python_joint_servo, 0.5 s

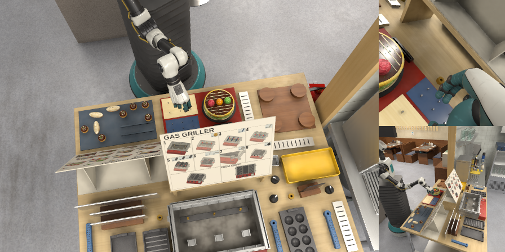R joints 29 -5 89 -10 -80 7, 583 -209 129, 0 0 -100, 99 -13 0, 37, tips 15 21 124, 24 73 125, 6 73 125, -10 40 66, -21 39 60. Torso joints 413. Base. Camera 1175 -540 1538, -32 19 -93, 56 83 -2
arm.servo_j([0.500, -0.094, 1.547, -0.173, -1.394, 0.119])
arm.gripper.move(0.037)
arm.move_thumb(0.015, 0.021, 0.124)
arm.move_index(0.024, 0.073, 0.125)
arm.move_middle(0.006, 0.073, 0.125)
arm.move_ring(-0.010, 0.040, 0.066)
arm.move_little(-0.021, 0.039, 0.060)
torso.move(0.413)
base.move(0.000, 0.000, 0.000)

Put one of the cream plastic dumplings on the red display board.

arm.servo_j([0.500, -0.091, 1.549, -0.170, -1.396, 0.119])
base.move(0.009, 0.016, -0.246)
